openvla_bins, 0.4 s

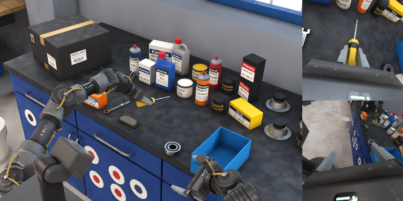R 112 232 1235, -53 -2 85, 59 -73 35, 110. L -18 4 1861, 63 42 66, 57 33 -75, 29. Camera 1161, 0 -83 -56

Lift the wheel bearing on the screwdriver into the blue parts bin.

128 128 128 128 128 128 255 139 129 75 83 96 120 0
